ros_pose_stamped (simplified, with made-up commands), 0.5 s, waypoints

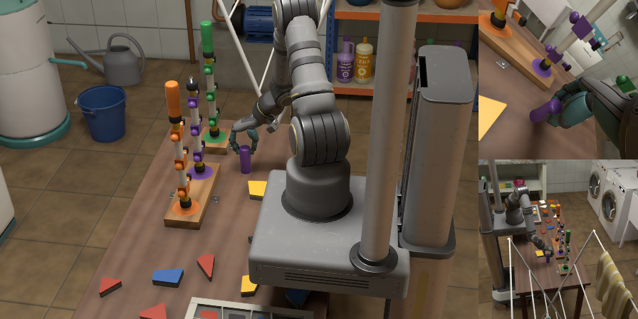R 281 -333 69, 0 0 -100, 99 -13 0, 22, tips 13 20 105, 20 55 105, 5 55 106. Base. Camera -20 1079 1069, 18 -79 -58, -98 -19 -4
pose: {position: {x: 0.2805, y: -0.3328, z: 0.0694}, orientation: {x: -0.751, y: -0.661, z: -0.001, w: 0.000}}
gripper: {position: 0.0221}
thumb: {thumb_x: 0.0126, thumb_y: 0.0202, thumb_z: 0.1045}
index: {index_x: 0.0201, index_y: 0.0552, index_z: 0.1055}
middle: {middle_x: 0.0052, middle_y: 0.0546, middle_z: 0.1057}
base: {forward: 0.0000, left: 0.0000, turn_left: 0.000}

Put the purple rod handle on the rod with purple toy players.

pose: {position: {x: 0.2908, y: -0.3276, z: 0.1418}, orientation: {x: -0.751, y: -0.660, z: -0.001, w: 0.000}}
gripper: {position: 0.0055}
thumb: {thumb_x: 0.0165, thumb_y: 0.0542, thumb_z: 0.0896}
index: {index_x: 0.0171, index_y: 0.0373, index_z: 0.0985}
middle: {middle_x: 0.0040, middle_y: 0.0386, middle_z: 0.0974}
base: {forward: 0.0000, left: -0.0002, turn_left: 0.000}
